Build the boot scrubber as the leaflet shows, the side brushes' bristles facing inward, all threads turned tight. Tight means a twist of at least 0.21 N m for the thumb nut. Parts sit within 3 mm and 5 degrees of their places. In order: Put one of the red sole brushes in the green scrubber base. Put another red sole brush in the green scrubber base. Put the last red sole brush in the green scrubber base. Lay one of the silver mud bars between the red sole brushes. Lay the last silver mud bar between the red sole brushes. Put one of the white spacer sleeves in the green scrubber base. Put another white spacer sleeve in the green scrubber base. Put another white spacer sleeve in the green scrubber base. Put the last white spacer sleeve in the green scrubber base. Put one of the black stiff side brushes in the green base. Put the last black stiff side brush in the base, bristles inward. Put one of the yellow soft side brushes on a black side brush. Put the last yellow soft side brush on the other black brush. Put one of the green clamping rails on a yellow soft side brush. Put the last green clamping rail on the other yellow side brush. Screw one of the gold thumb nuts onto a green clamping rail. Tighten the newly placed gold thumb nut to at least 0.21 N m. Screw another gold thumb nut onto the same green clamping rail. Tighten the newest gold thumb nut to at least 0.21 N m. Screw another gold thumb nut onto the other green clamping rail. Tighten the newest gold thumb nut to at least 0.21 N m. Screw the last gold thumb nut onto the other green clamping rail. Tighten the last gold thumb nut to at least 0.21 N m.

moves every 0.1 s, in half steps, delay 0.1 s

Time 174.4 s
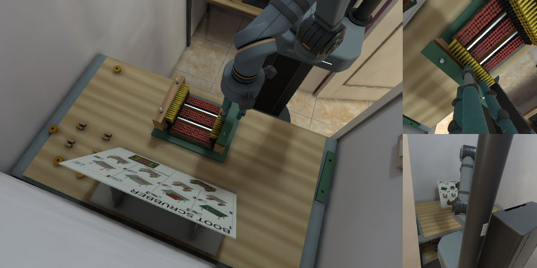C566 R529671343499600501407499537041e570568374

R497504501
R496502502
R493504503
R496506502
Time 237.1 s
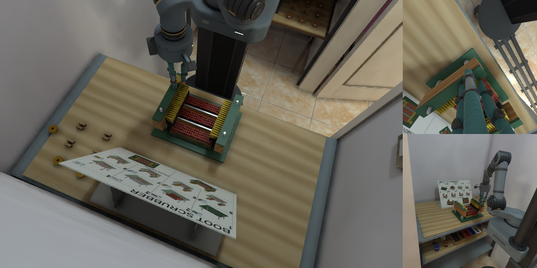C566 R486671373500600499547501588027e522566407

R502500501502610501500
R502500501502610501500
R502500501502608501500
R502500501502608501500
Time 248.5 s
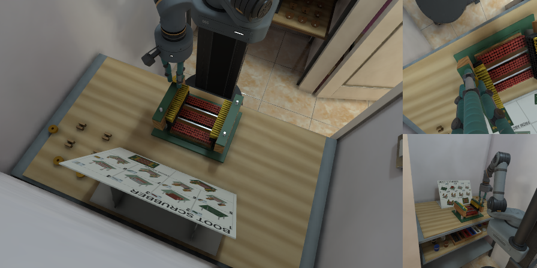C566 R486671373500600499597500475028e524567407

R501500498500604500500
R498500499502568501500
hold
R502500501498510499493
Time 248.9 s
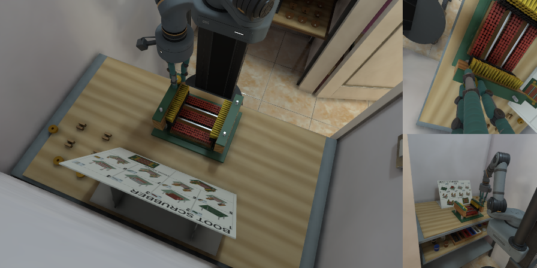C566 R486671373500600500569500428027e524568407

hold
hold
R502502501501504498504
hold
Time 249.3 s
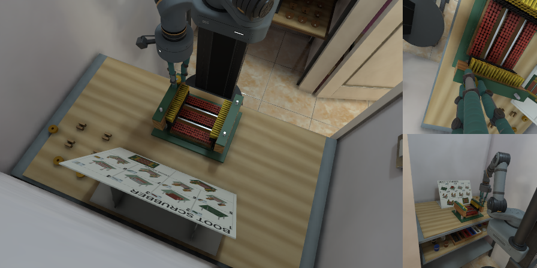C566 R486671373500600499568500426027e524568407

hold
R502502501500502500514
hold
hold
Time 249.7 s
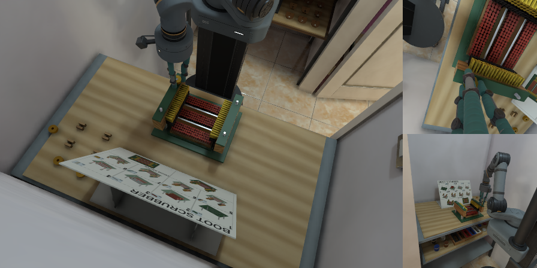C566 R486671373500600499567500426033e524568407

R499502497
hold
hold
hold
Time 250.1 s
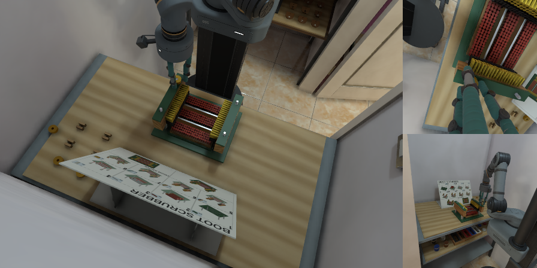C566 R487671373500600499567499425040e524568407

R500488500
R498472499
R493448496500498500500
R484436492499494502517
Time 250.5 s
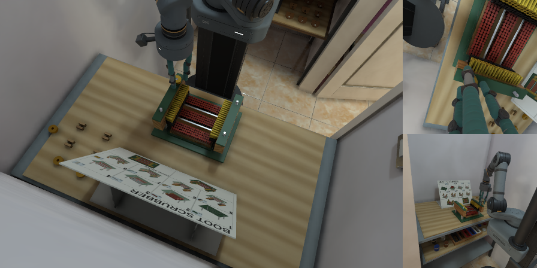C566 R487667373500600499567499426041e526566409

R457456475497482505500
R428488456496470507500
R416516446495466508500
R414530445494464510500
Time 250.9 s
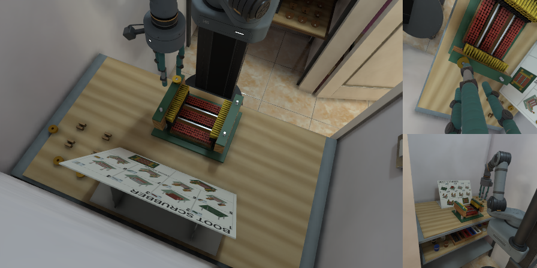C566 R475660366496600497578501437058e518568404

R416534446494464510500
R413534447492464512500
R411536446492464512500
R413536447494466513500
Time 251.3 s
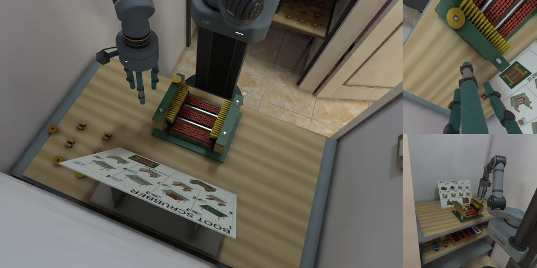C566 R457667354491599491592505461058e504574395

R413536447495466516500
R414536445495464516500
R414536445496464514500
R413534447496466514500
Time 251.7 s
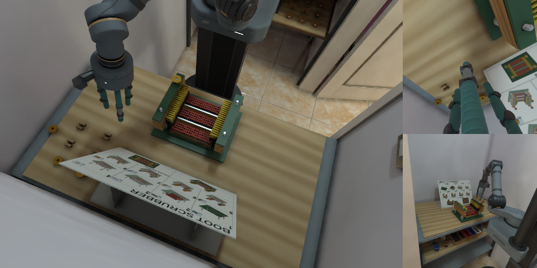C566 R436676341484598485598515489058e490583387

R413534447495466516500
R413534447496464517500
R413536447498464518500
R413536447498466518500
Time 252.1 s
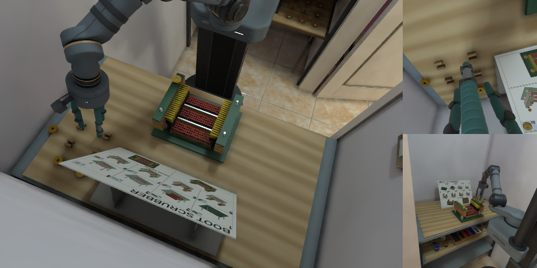C566 R419682331479596480596524512058e476595381

R411536446497466519500
R413534447497466519500
R419532448498470518500
R426528453499472516500
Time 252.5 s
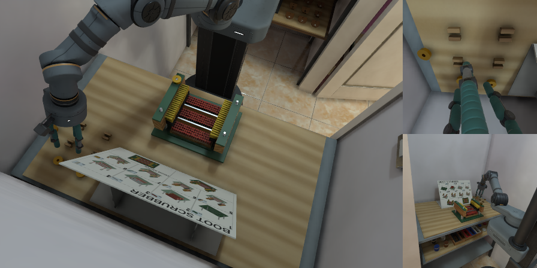C566 R401690320472593474587536535058e462610376

R444522464499480513500
R464514479499488509500
R484504488498494506500
hold
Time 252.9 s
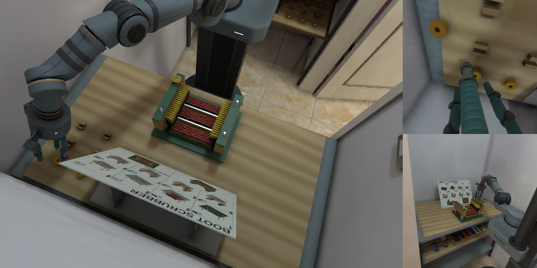C566 R391694313469590471578542546058e456619375

hold
hold
R497508493
R495516485
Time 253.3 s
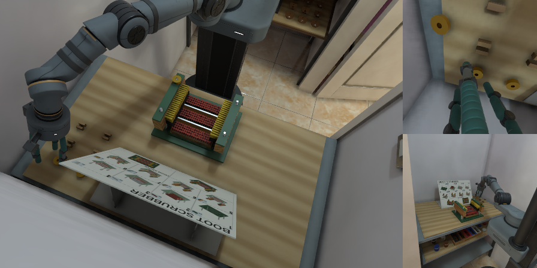C566 R391694312468590470578543546058e456620375

R494522484
R495520490
R499512497500498500500
R506506502
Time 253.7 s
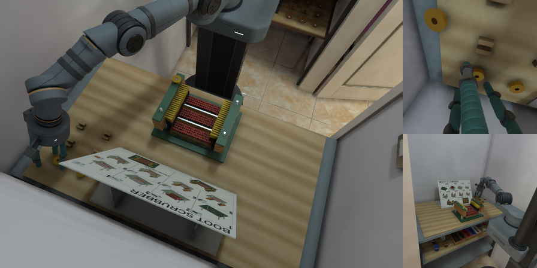C566 R390698310469590471578542546058e454626374

hold
R502500501
hold
R499500502
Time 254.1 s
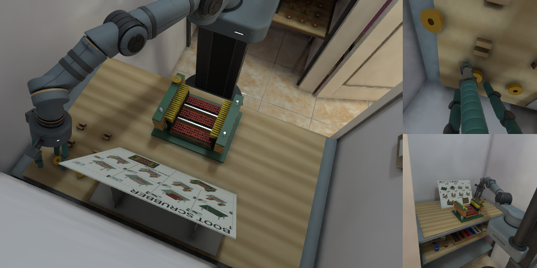C566 R391699310469590470578542547058e455625374

R502500501500500500471
hold
R500498500
hold
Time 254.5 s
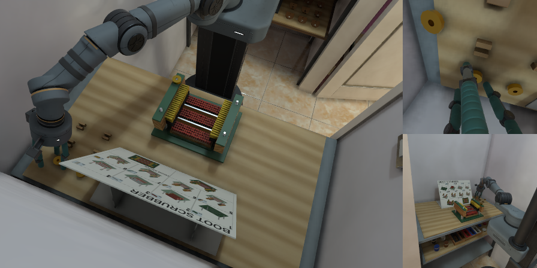C566 R391699311469590470578542547051e455625374

R498500499
hold
R500500500
hold
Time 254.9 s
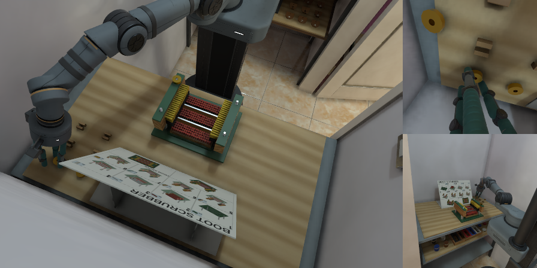C566 R391699310469590470578542547034e455625374

hold
R500490500500500500505
R503476502
R526462512501492498500
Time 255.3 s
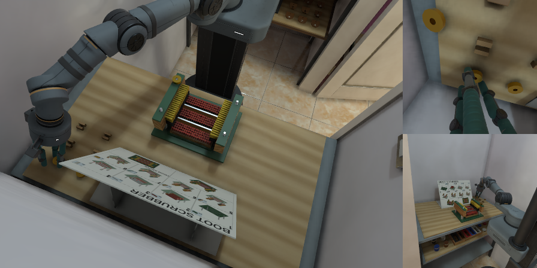C566 R391696310469590470578542547034e455623374

R551454521504482498500
R573452530504474498500e553412517
R585458538505470496500e559414526
R589462543507468497500e553414529
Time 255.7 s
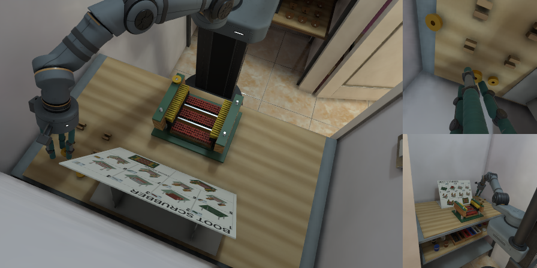C566 R407685318476591466566541563034e466604378

R590462541508468495500
R588462540506468494500
R588462540503466495500
R588460540502466497500
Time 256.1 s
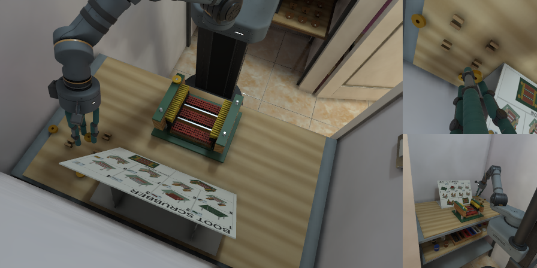C566 R424678326485592464552538576034e478587386

R588460540502466497500
R590462538500466496500
R588462537500466496500
R588460540499466497500
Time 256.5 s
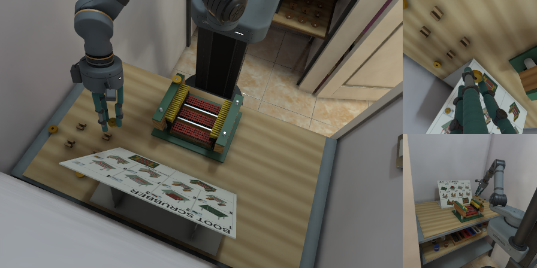C566 R444669334495592461531539587034e490575395

R588460540499466497500
R590460538497466498500
R585464538497468498500
R577476535497470498500
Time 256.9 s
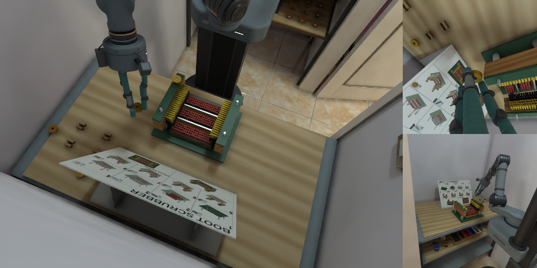C566 R463661343504591458509541591034e503567405

R565490528497474498500
R538508515
R513520506501494498500
R500516500501498498500
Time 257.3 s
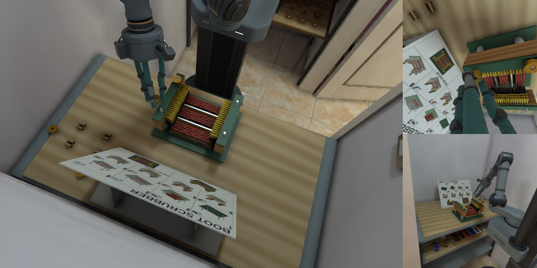C566 R472661347509590458499543590034e507566407

R498506499
R500500500
hold
hold
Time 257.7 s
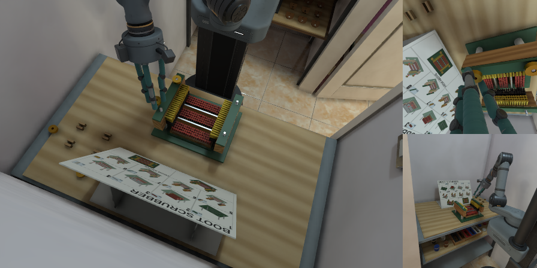C566 R472662347510590458499543590034e506566407

R508498488
R516498479
R516502482
R512504489
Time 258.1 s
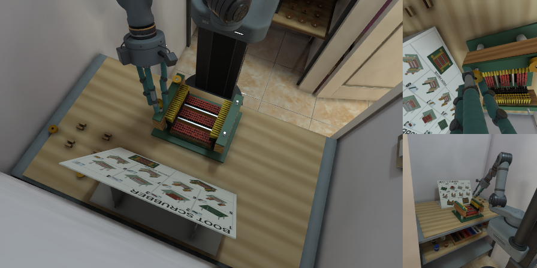C566 R475662344510590458499542591034e507566406

R506504494
R501504498
R500510500
R500516500
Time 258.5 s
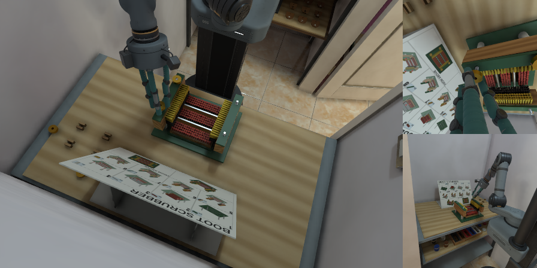C566 R475664343510590458499543590034e507566405

R500516500
R500512500
hold
hold
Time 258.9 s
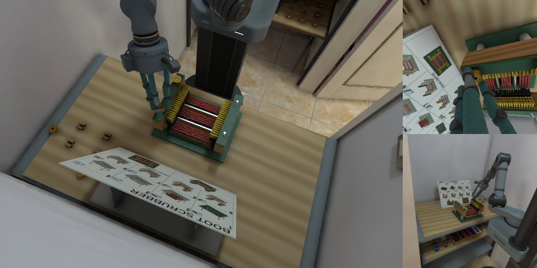C566 R475666343510590457499543590034e506567404

R500500500503500499511
hold
R500500500500500500500
hold
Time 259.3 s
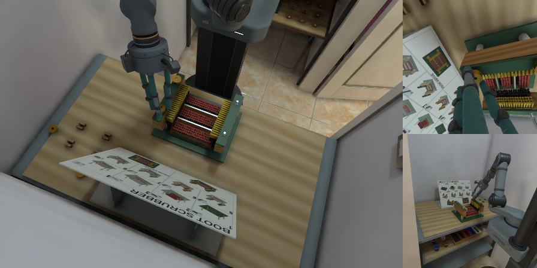C566 R475666343510590458499542591046e506567404

R499500502
R499502502503498502500
R499502502507494504500
R502502501512488508500
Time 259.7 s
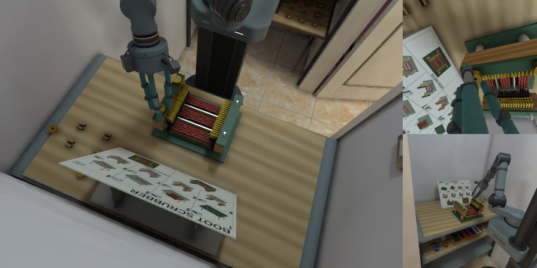C566 R475667344509592462495539592045e506567404

R502504501518484509500
R501506503521482511500
R500508504525480513500
R500506504526478512500
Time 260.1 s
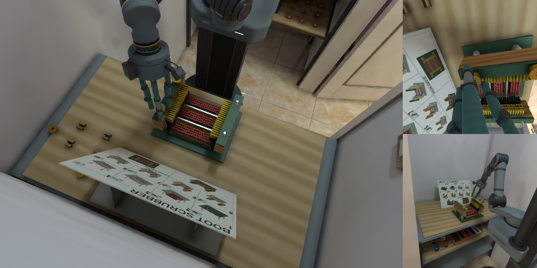C566 R475668344506597477481524595045e507568399

R501504503527478510500
R498504503525480509500
R498504503522484507500
R501504503514488504500
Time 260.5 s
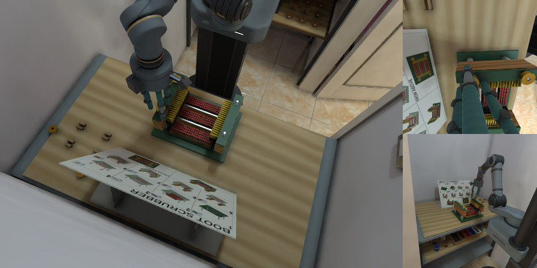C566 R475669345501600496466504594045e506571391

R502502501508492503500
R502500501504496500500
hold
hold
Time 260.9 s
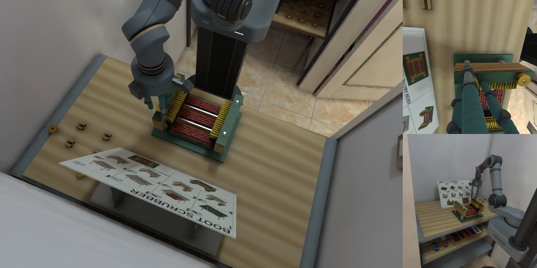C566 R476669345500600500462500593045e506572390

hold
R500500500500456500490
R500500500500414500500
R499500502500400500500
R500500500499398497500
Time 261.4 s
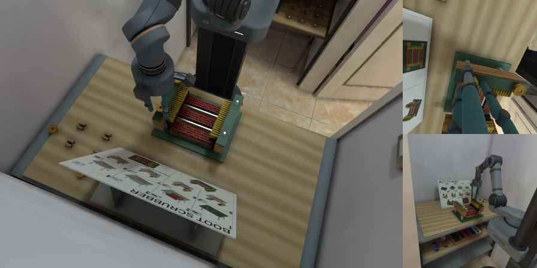C566 R476669345500600500428500569037e505571390

R500500500499398497500
R500502500501400498500
R500500500500398500500e497500501
R500500500500398500500
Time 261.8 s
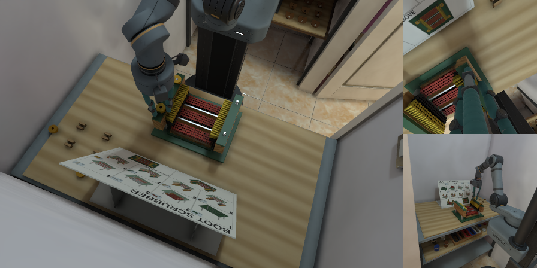C566 R475669345500600500401500489035e503571391

R500500500501398498500
R498500499501400498500
R498500499501400498500
R502500501501398498500
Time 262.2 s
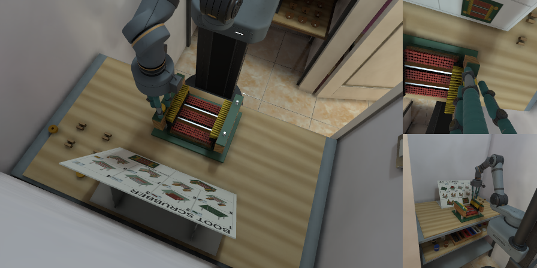C566 R475669345500600500430500429035e501570391

R502500501498398499500
R500500500498400499500
R499500502501400498500
R498500499501406498500
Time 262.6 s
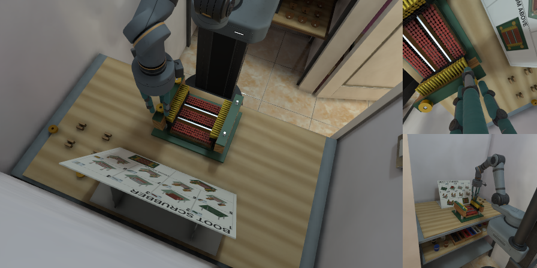C566 R476669346500600500510500400035e498570393

R499500497500442500500
R500500500500480500500
hold
R500500500500500500485
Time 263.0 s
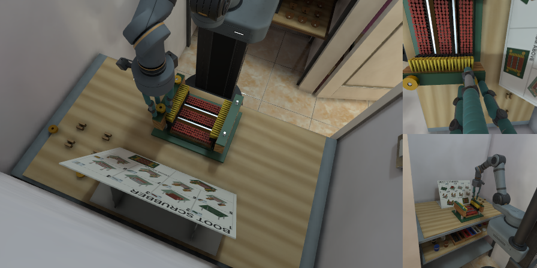C566 R476669345500600500536500407035e497570393

hold
hold
hold
hold
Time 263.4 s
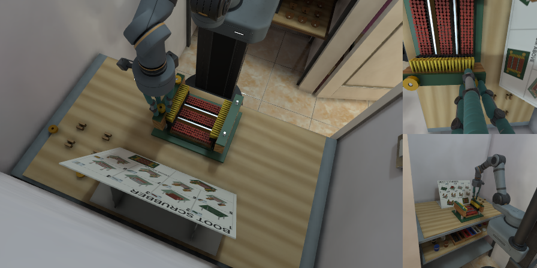C566 R476669345500600500536501407028e498570393

hold
R496498500500508500500
R496498500499548502504
R496498500499588502500
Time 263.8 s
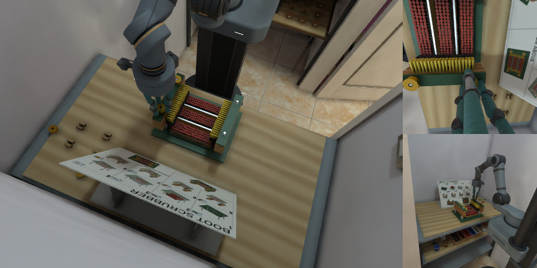C566 R476669345500600500521500402027e498570393

R497498501499606502500e516502494
R497498501499610502500
R497498501501612503500
R496498502501610503500
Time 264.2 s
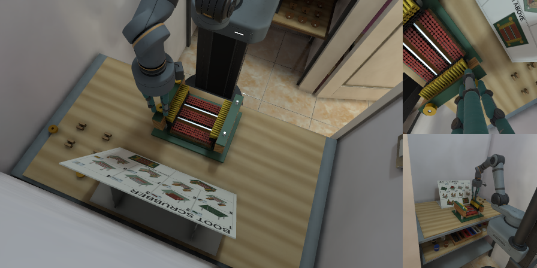C566 R476669345500600500451500413027e501570392

R496498502501608503500
R496498502501608503500
R499498502501610503500
R499498502501610503500
